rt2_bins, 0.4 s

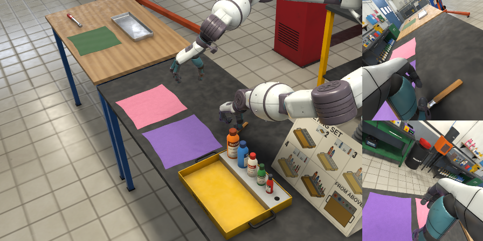R 852 -34 314, -2 -7 -100, 99 -11 -1, 69, tips 21 13 153, 30 102 155, 5 103 154. L 684 17 62, 0 0 -100, -62 78 0, 15, tips 24 -33 133, 26 -83 135, 8 -54 93. Base. Camera 884 1460 1288, 1 -78 -63, -99 6 -9

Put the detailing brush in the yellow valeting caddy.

0 128 128 128 128 128 128 107 128 128 128 128 128 128 128 128 128 122 138 125 127 128 149 222 128 128 128 128 128 128 128 128 128 128 128 128
